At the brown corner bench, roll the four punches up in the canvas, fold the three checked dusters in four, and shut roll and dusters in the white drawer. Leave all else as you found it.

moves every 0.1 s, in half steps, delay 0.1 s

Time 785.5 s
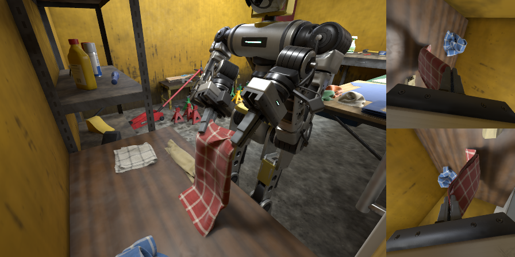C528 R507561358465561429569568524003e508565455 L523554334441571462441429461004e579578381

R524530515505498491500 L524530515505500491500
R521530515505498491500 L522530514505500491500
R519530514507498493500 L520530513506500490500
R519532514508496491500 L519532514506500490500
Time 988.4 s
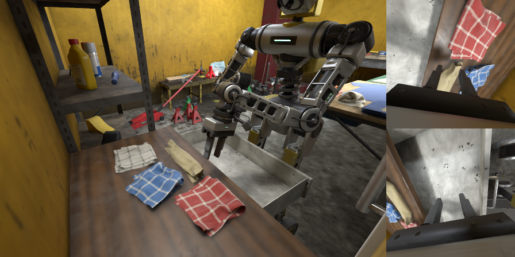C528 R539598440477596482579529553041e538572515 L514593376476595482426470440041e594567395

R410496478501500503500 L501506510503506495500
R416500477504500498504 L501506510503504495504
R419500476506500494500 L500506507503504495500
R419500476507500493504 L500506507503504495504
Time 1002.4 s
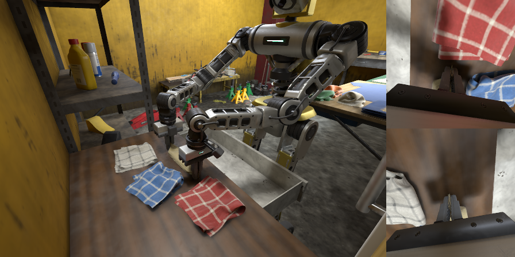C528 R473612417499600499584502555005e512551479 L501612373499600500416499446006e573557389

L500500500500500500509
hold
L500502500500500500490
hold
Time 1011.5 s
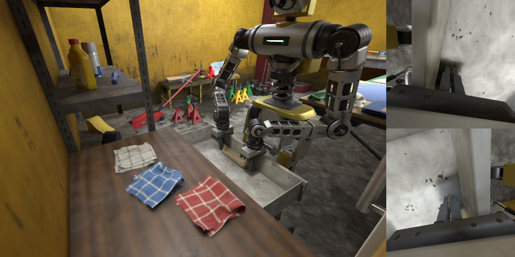C528 R537640458503600501585497552005e538573528 L564640414502600502415503448005e634581408

hold
hold
hold
hold
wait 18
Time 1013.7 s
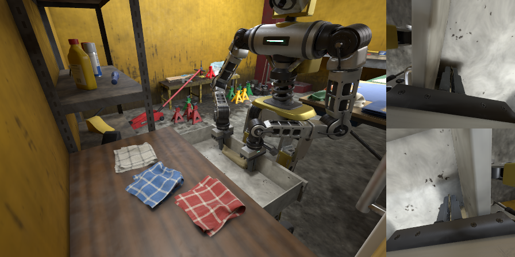C528 R537640458503600501585497552005e538573528 L564640414503600502415503448005e634581408

hold
hold
hold
hold
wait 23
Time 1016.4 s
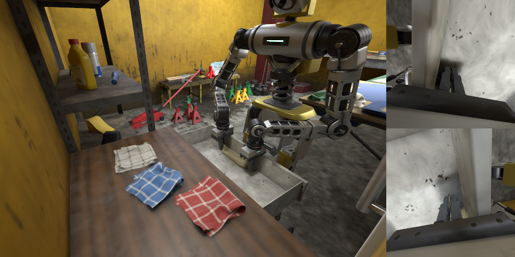C528 R537640458503600501585497552005e538573528 L564640414503600502415503448005e634581408

hold
hold
hold
hold
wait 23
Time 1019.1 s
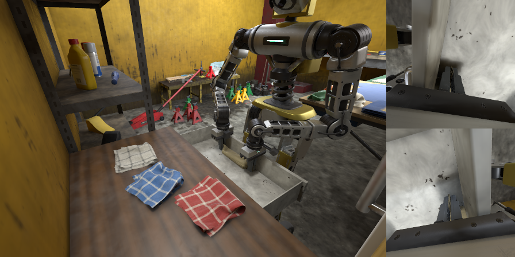C528 R537640458503600501585497552005e538573528 L564640414503600502415503448005e634581408

hold
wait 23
R498500499502500501510 L498500499500500500510
R497502498502500501519 L497502498500502500519
R497502498 L497502498
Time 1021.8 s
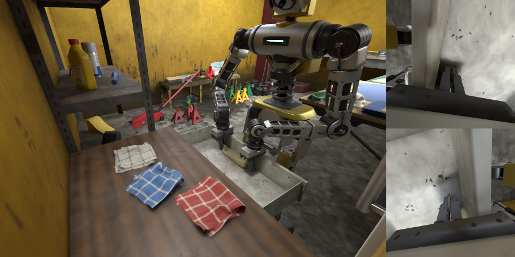C528 R537640458503600502585497552007e538573528 L564640414503600502415503448015e634581408

R498500496 L498500496499500497500
R499500497500498500500 L498498496
R498500499 L498498499500500500500
L500500500
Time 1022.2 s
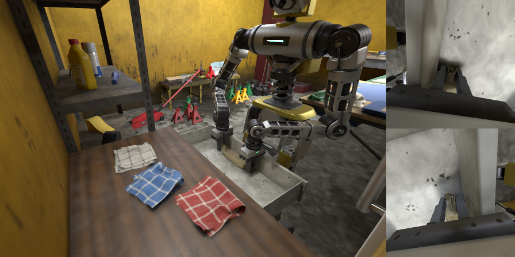C528 R536640457503600502585497553024e537573527 L563640413504600502415504448024e633582407

hold
hold
R500488500 L500488500499500502500
R500474500499502502500 L498474499498500503500
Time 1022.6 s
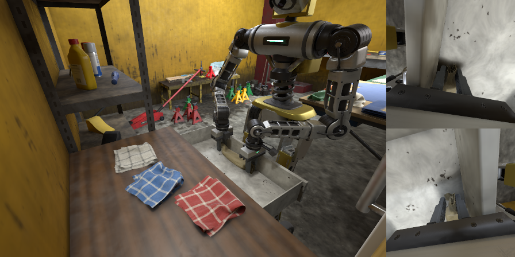C528 R536639457503600502585497553024e537573527 L563639413503600502415503448024e634582407

R499458497498502503500 L498460499498500503500
R498450496497500505500 L498454496497498505500
R496448495497500505500 L496450495497498505500
R497450493497500505500 L496452495497500505500
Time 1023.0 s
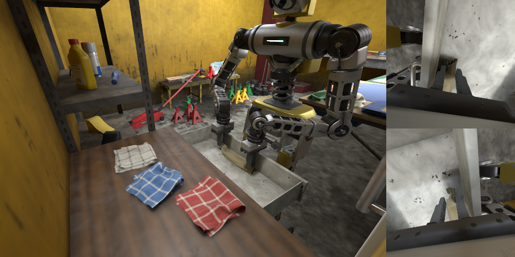C528 R536629457499600500585501552024e536572529 L563629413499600500415499447024e635581407

R496452491494500506500 L494454491496500507500e502500501
R493456484489500507503 L492456486494500510503
R491460469486500508500 L488458474492500514500
R490460452483500508500 L483460459490500513505
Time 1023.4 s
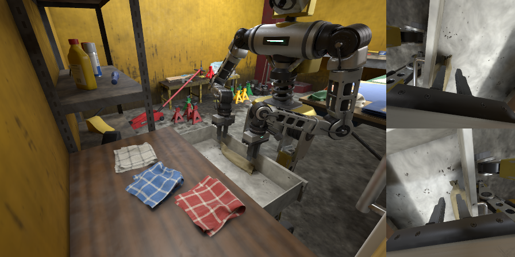C528 R535620454495600494585508552027e534571529 L561620410493600496415492448024e635581406

R488460432480500509503 L477460441491500515500
R482462419480502509505 L475462430491502515508
R483464410480500509500 L471464424491502515500
R481464404479500511500 L468464417491500515503
